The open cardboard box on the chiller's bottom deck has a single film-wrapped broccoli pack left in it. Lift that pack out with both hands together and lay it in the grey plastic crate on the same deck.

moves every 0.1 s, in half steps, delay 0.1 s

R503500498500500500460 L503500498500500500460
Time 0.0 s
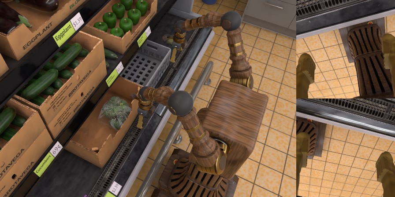C554 R553795545500600500545500589100e608698506 L506805437500600500545500589100e541699388

R501502497500508500460 L499500498500492500460
R496508498499520503461 L491502497503480501460
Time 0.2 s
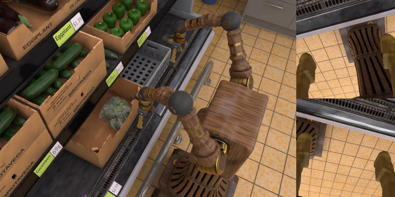C554 R553796545500600500545500589087e608698506 L506806437500600500545500589091e541699388

R489518498499540503500 L477508494504460502472
R481528496499560506500 L464512493507440503500
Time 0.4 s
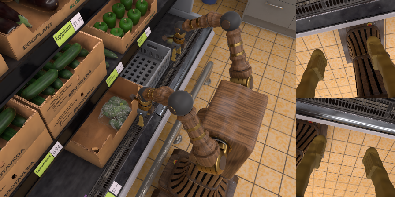C554 R552796545499600499551501586056e607698505 L505806437500600500539500592056e541699388

R473536496498576508500 L454516492507424503500
R472540497498586508500 L448518491509414503500
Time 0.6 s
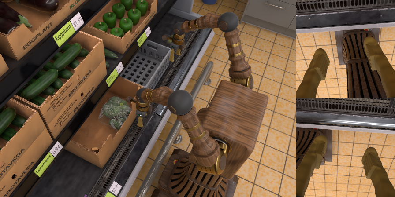C554 R550799545498600499565502576055e605699505 L502807436499600502522498597055e541700389

R471542496498588508500 L447518490509410503500
R471542496498590508500 L447520490509410503500
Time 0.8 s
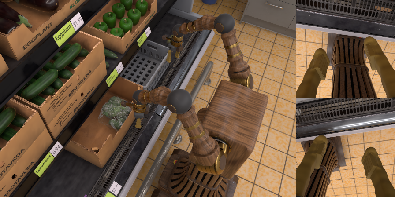C554 R548803545495600499582504557055e601700503 L497809436498600504498496600055e540701391

R469544497497590509500 L446518491509410503500
R470544498497590509500 L446518491508410504500
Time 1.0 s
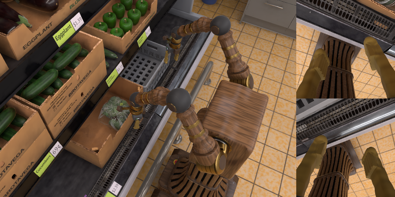C554 R545806544493600500594506535055e596702502 L492811435496600506472494596055e540702393

R468544500498586508500 L446524491508414504500
R467544501498580508500 L447534492508420504500
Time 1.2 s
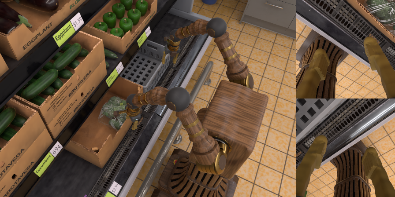C554 R542810545491600501599509510055e592704501 L488812434494600506449491585055e540704396

R463548503500568507500 L447554497507432503500
R461552510499554506500 L449574503507446503500
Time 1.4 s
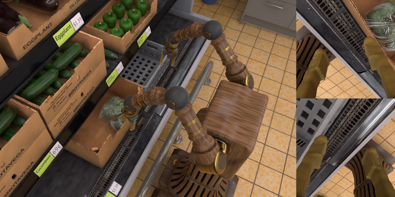C554 R539814545490599503599511487055e587706499 L483815434491599507431489571055e539706399

R458556514499542506500 L452592508504458502500
R458558516499536506500 L451602509504466502500
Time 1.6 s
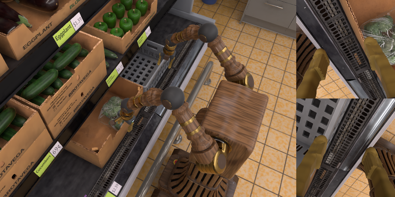C554 R536818546489599505595512472055e583710499 L479822434490599507421488560055e536710402

R461550514501528504500 L458594509502472503500
R471540510499522503500 L468576507502478503500
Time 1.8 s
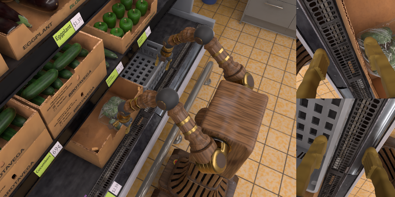C554 R532823547488599505592513463055e579714499 L474830435489599506415487552055e531717405

R480526506501514502500 L481550503502486503500
hold
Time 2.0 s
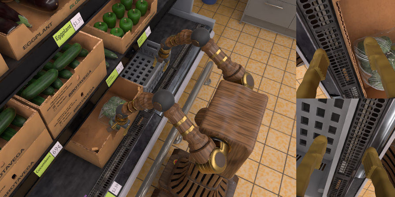C554 R529827548488599506589513457055e576718500 L471837436488599506412487546055e528723408

hold
hold
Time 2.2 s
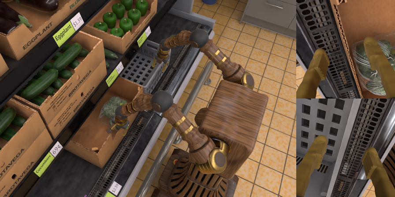C554 R528828548488599506589513456055e574720500 L471839436487599506412486545055e527726409

L503500498
hold
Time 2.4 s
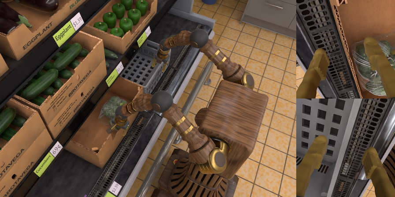C554 R528828548488599507588514455055e574720500 L470839436487599506412486545055e526726409

hold
hold
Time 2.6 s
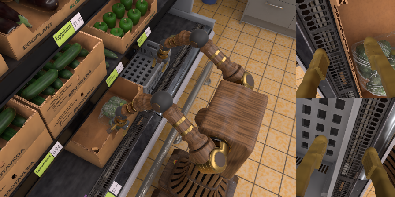C554 R528828548488599507589514455055e574720500 L470839436487599506412486545055e526726409

R506496498 L505496497
hold
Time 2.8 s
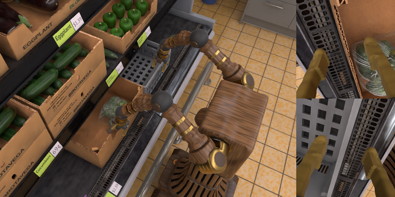C554 R528828548488599507589514456055e574720500 L470839436487599506412486545055e526726409

R506496498 L505496497
hold
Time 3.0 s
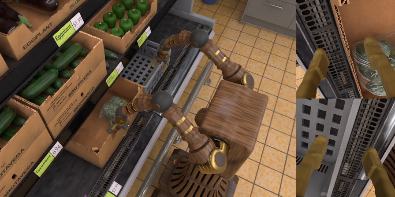C554 R528828548488599507589514456055e574720500 L471839436487599506412486545055e526726409

hold
L503500498
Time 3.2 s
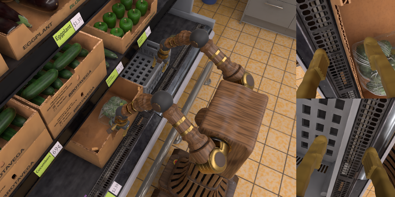C554 R528828548488599507589514456055e574720500 L471839436487599506412486545055e527726408

R500508500 L500508500
R497522502 L497522499
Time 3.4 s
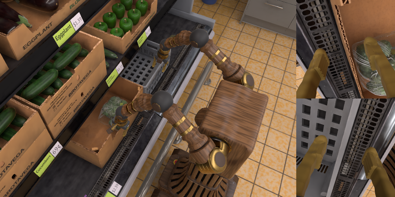C554 R529828548488599507589514456055e574720500 L471839436487599506412486545055e527726408

R492542503 L494542502
R492556503 L494556502
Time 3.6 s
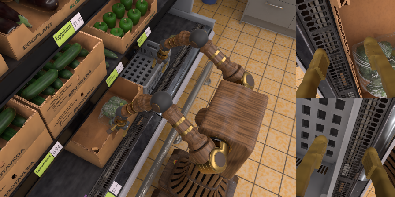C554 R528830549488599507589514456055e574721500 L470841436487599506412486545055e526727409

R494554502 L496554501
R498544501 L499544498
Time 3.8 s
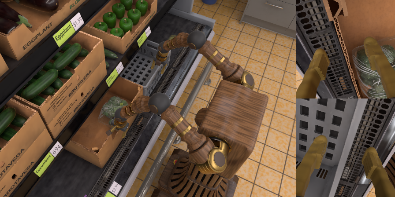C554 R527835549488599506589513456055e572724502 L469846436487599506412486545055e524731409

R503526501 L502526499
hold
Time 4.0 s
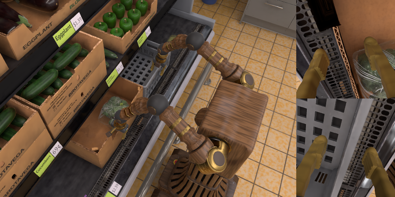C554 R526838549488599506589513456055e571728503 L469850436487599506412486545055e523734410

hold
L503498498
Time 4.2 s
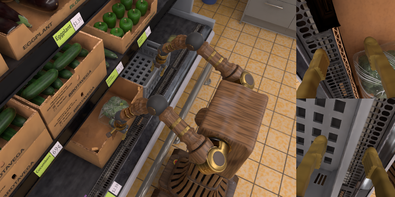C554 R526839549488599506589514455055e571729504 L469851437487599506412486545055e522736410

hold
hold
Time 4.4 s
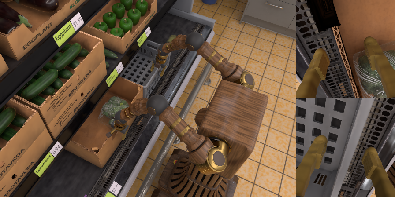C554 R526839549488599507589514456055e571729504 L469851437487599506412486545055e522736410

R503498498500500500460 L503498498500500500460
R503498498500500500460 L503498498500500500460
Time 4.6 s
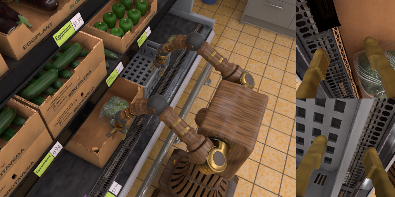C554 R526839549488599507589514456055e571729504 L469851437487599506412486545055e522736410

R503498498500500500460 L503498498500500500460
R504498499499500503464 L503498498500500500466
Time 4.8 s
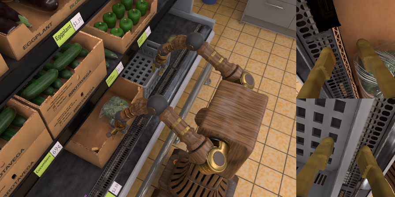C554 R526839549488599506589513456027e570729504 L469851436487599506412486545024e522736410

hold
hold
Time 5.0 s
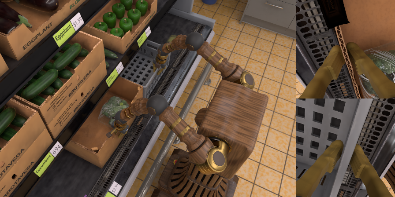C554 R527839549488599506589514456009e571729504 L469851436488599506412486545004e522736410

R503492501500500500500 L500492500
R501484502 L500484500
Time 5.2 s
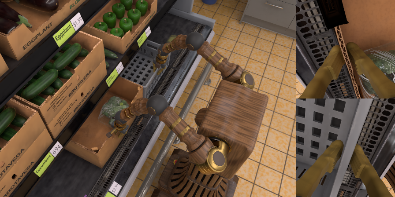C554 R526839549488599506588514456009e571729504 L469851436488599506412486545004e522736410

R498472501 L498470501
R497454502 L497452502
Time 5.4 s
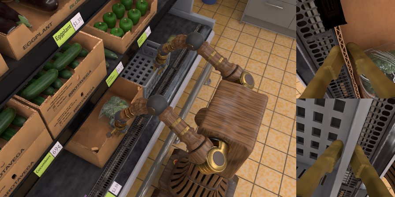C554 R526839549488599506589513456009e571728504 L469850436488599506412487545004e522736410

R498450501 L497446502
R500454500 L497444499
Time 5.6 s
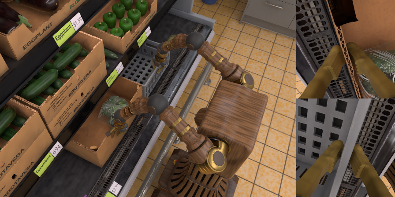C554 R525836550488599506589513456010e571727503 L469847437488599506412487545004e523734410

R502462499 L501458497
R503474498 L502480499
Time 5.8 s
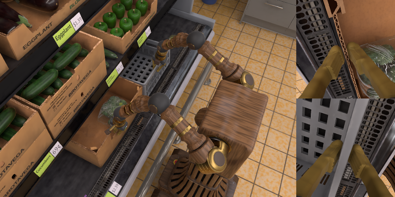C554 R525832550488599506589513456010e572725502 L468843437487599506412486545007e524731410

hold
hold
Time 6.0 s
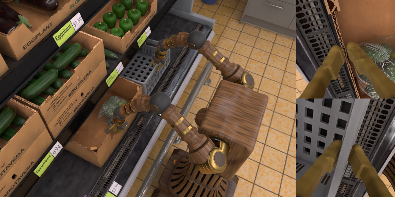C554 R525831550488599506589513456010e572724502 L468841437487599506412486545007e525730409

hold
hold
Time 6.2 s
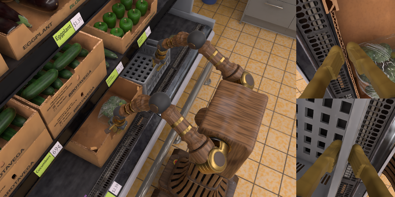C554 R525831550488599506589513456010e572724501 L468842437487599506412486545006e525730409

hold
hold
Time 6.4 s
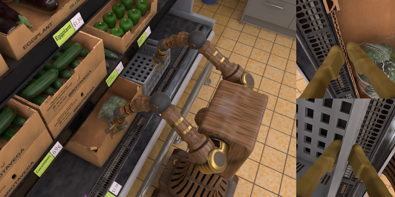C554 R525831550488599506589513456010e572724501 L468842437487599506412486545006e525730409

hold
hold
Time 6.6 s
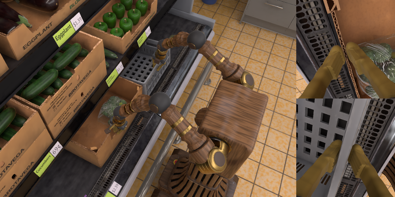C554 R525831550488599506589513456010e572724501 L468842437487599506412486545003e525730409

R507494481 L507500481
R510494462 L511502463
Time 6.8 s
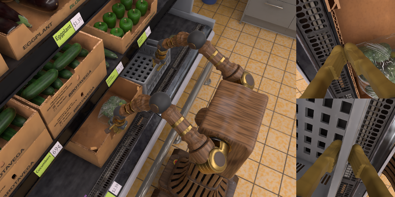C554 R525831550488599506589513456010e572724501 L468841437487599506412486545000e525730409

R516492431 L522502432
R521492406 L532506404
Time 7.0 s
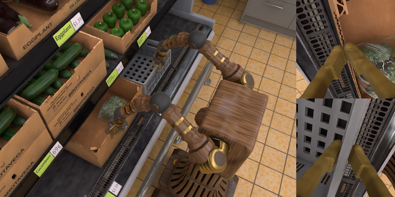C554 R526831547488599506588514455010e572723500 L468841435486599507412485545000e525728408

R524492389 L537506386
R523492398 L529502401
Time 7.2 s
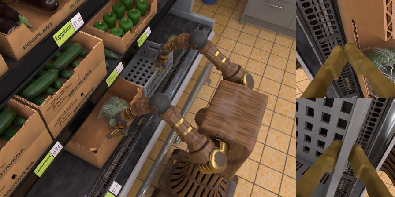C554 R527831540488599507588514454010e572720496 L471842427487599506412486545000e524726405

R504494499500500500500 L503498501
L495498532500500500500
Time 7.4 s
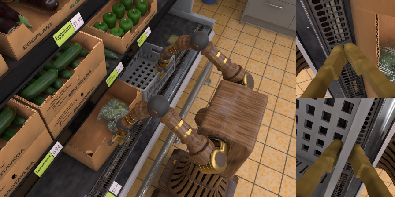C554 R529830532488599507588514454011e573717491 L473842419487599506412486545000e522722399

hold
hold
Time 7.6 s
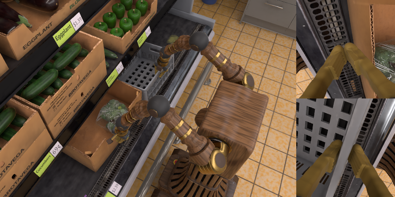C554 R528830537489599506588513454010e572718493 L472842424487599506412486545000e523724401

hold
L499486498500502500540
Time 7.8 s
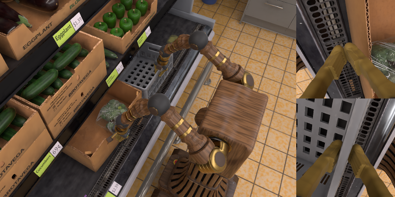C554 R528830537488599506588513454010e572718494 L472842425487599506412486545000e523724403

L493476504500504500540
L478472510500506500540
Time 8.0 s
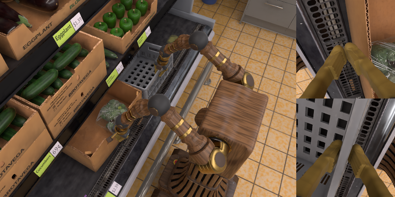C554 R528830538488599507588513454010e572719494 L471841425487599506412486545005e523724403

L467480515502508499535
R503494498501500502500 L462502518
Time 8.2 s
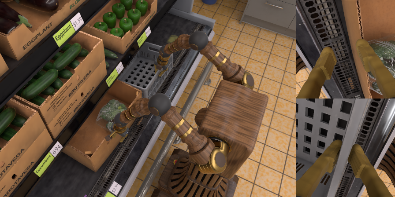C554 R528830538488599507588513454010e572719494 L469838426487599506413486547043e524723402

L470528516
L480550509501504502500
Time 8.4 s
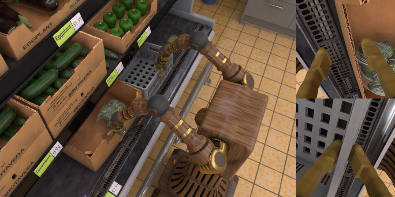C554 R528830538488599507588513454010e572718494 L466839428488599507414486548048e522725402

L489560505501502502500
L496554501
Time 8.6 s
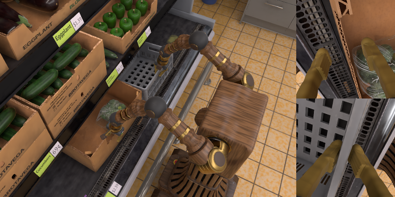C554 R528830538488599507588514454010e572718494 L464843429488599507414486549048e520729403

L499542498
L502524499
